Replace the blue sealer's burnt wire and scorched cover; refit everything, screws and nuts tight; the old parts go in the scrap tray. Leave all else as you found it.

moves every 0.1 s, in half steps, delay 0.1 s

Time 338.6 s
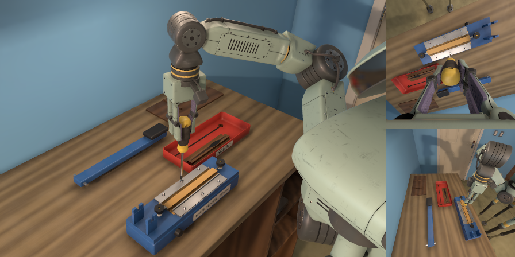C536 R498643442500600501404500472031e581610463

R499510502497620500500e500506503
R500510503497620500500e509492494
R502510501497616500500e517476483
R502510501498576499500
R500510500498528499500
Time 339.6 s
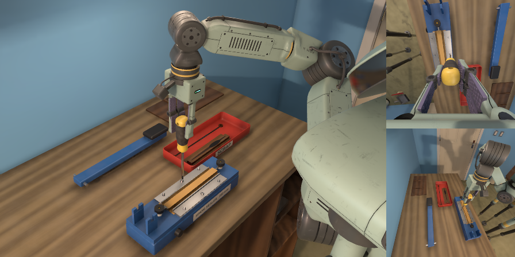C536 R498643443499600501431499573030e583607460

R500494500498440499500
R500496497501404498500
R500500497501386498500e463556535
R500500497501382498500e469548527
R501500498498382499500e483524513
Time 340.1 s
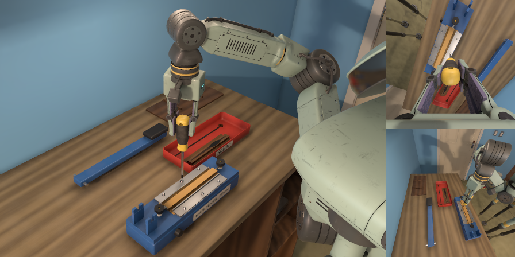C536 R498642443500600500400500507030e576618468

R501500498500382500500e499504502
R501500498500382500500e504494498
R501500498500380500500e504496498
R501500498500384500500e503498500
R503500500500382500500e503500500
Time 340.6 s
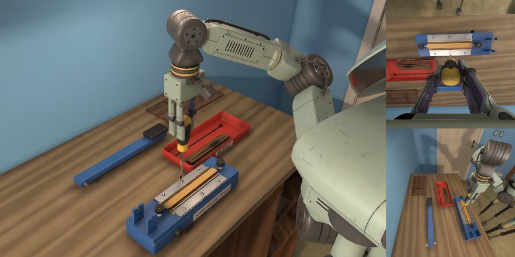C536 R498642442500600500449500414030e576619468

R502498501500384500500e500502500
R502500501500382500500e500502500
R502500501500380500500e503498500
R502500501500380500500e507494497
R502500501502382501500e499504502
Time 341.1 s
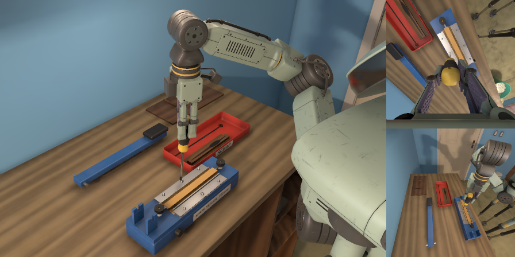C536 R499642442500600500553500415030e577619468

R502500501502380501500e498506503
R499500502500382500500e500500500
R500500503500382500500e502494497
R500500503500382500500e500500500
R499498502500382500500e497502500
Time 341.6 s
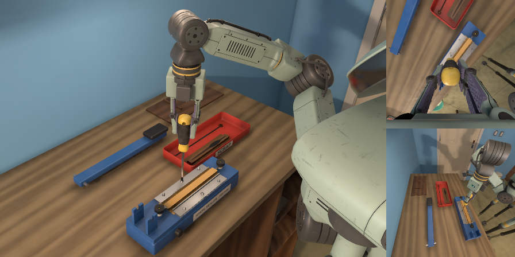C536 R499642443500600500600500509030e577619468

R497500500500380500500e498498499
R500502500500388500500e502494497
R500506500500432500500
R500512500500484500500e504502501
R500510500500546500500e519476487
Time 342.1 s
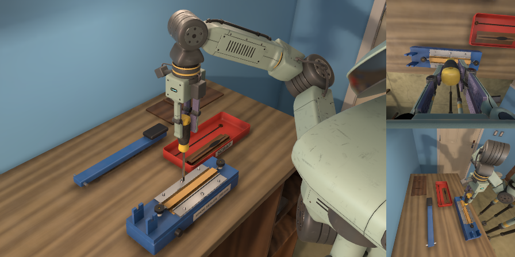C536 R499643443500600500558500581031e577619468

R500504500502596501500e526464481
R501498498502618501500
R501498498502618501500e520468480
R501500498502620501500e513478485
R501500498500620500500e506488492
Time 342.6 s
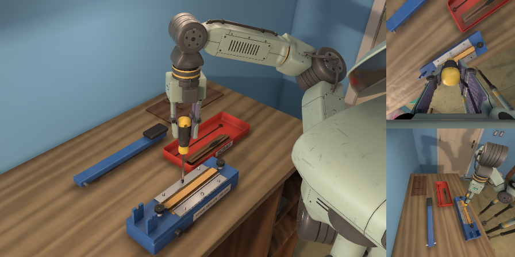C536 R499644443500600500600500504030e583611463

R498500499500620500500e501492496
R498500499500620500500e498498499
R498500499502620501500e497502500
R498500499502620501500e498504503
R497500500502618501500e498504503
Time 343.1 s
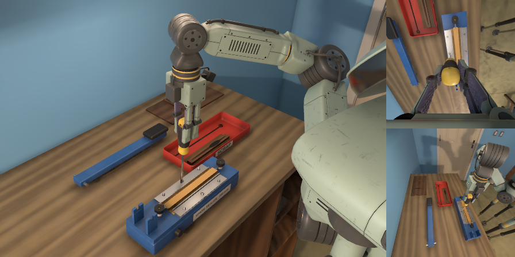C536 R499644442500600500547500411031e582610463

R497500500502618501500e499502502
R499500502502618501500e500500500
R499500502503620500500e498498499
R499500502503620500500e497496498
R500500503501622498500e496498499
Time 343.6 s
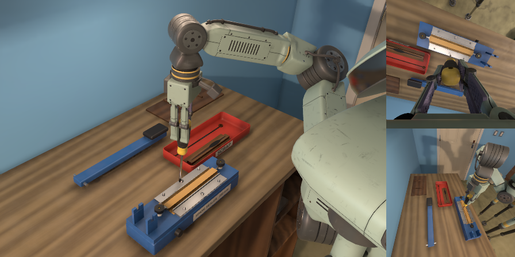C536 R498644442499600500442499419030e582611463

R500500503501620498500e494500501
R502500504501620496500e492500501
R503500502501618496500e492500501
R503500502501622496500e498494496
R503500500500622497500e499492494
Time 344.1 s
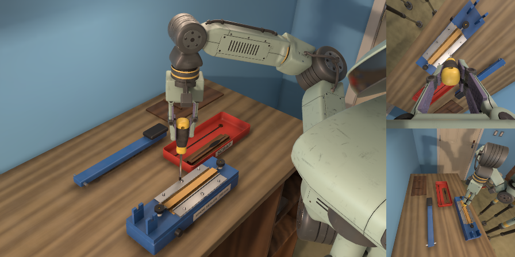C536 R498644443499600500401499517030e582611464

R503500500498612496500e503484490
R503500500498570496500
R504500498498524496500
hold
hold
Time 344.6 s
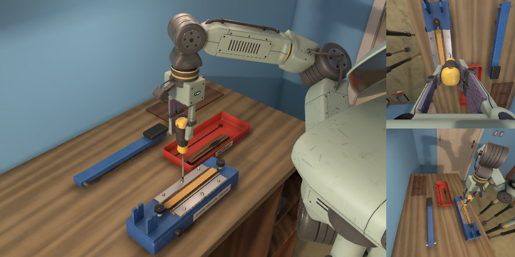C536 R498644443500600501432499573030e583608462

R501492498497490500500
R500488497497476500500
R498490499498440499500
R498496499500404497500
R500500500500386500500
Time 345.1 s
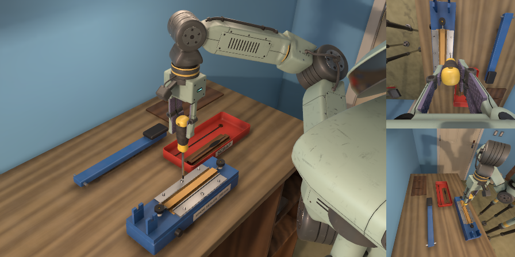C536 R498642443500600500412500548030e578615466

R501502498500382500500e480534518
R501500498501380498500e496504502
R500498497501382498500e503490495
R501500498500382500500e499502502
R501500498500382500500e500504503
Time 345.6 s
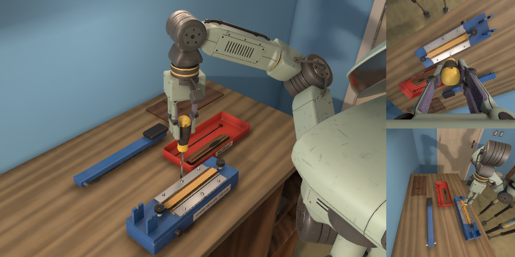C536 R498642442500600500417501444030e576619468

R501500498500382500500e503500500
R501500498500382500500e503500500
R502498501500382500500e503500500
R502498501500382500500e503498500
R502500501500384500500e502502501
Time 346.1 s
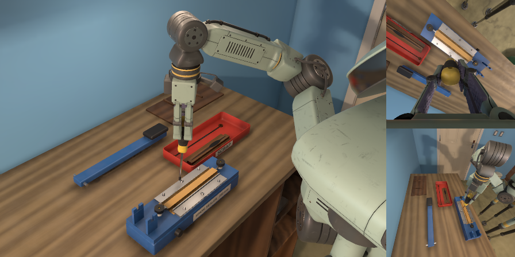C536 R499642442500600500513500401030e576619468

R502500501500382500500e502502501
R502500501500382500500e504498498
R502500501500382500500e505494496
R500500503500382500500e504496498
R500498503500382500500e498504503
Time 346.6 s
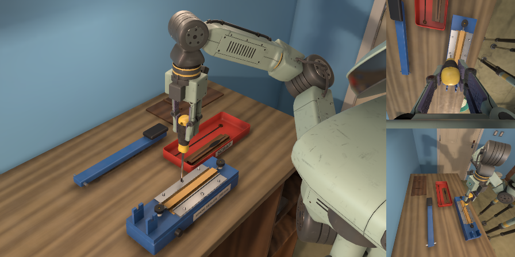C536 R499642443500600500594500466030e577619468

R499498502500382500500e498504503
R499500502500380500500e501498498
R499500502500380500500e505494496
R499500502500390500500e495508504
R500506500500430500500
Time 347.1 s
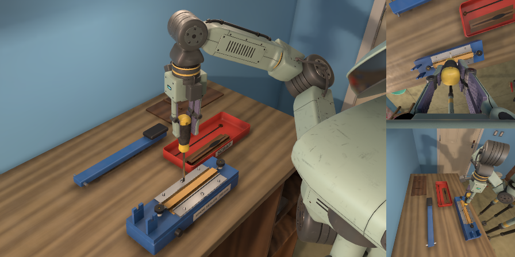C536 R499642443500600500573500568030e576620468

R500514500500484500500
R501510498500546500500e520480490
R501502498500594500500
R501502498500616500500
R501502498500618500500
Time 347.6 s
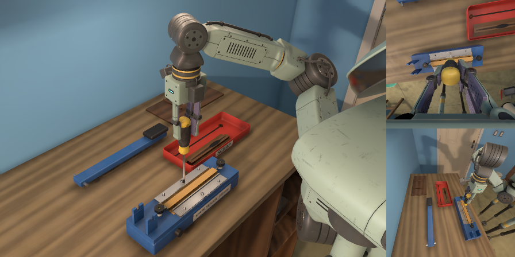C536 R499644443500600500588500547030e581614465

R500502497500620500500e513474485
R500502497502618501500e503498500
R498502499500618500500e499502502
R497502500500620500500e501498498
R496502499502618501500e501498498
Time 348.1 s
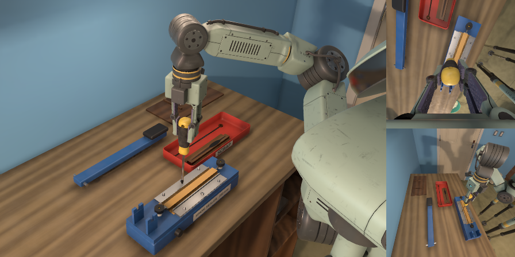C536 R499644442501600500581499441030e582610463

R498502499502622501500e503500500
R498502499502622501500e502500501
R497502500502620501500e500500500
R496502502502620501500e499502502
R498502503502620501500e498506503
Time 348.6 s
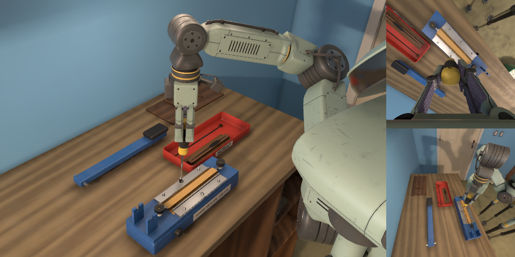C536 R498644442500600500483500401030e582610463

R499502502502622501500e498506503
R499502502501620498500e496504502
R499502504501620498500e496500502
R502502504501620498500e500498500
R502502504501620498500e498498499
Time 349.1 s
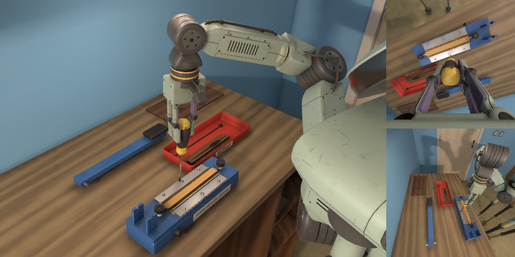C536 R498644442499600499404499473030e582612464

R502502504501622496500e497496498
R503502502499620494500e500484490
R506502502500610493500
R507502500500570493500
R506502499499524494500
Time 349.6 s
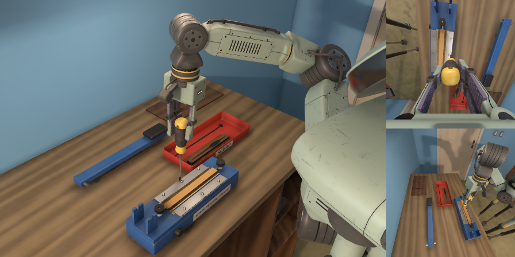C536 R498644443498600501429498570031e584607460

hold
hold
R501496498497490498500
R501490498497476498500
R501490498497442498500
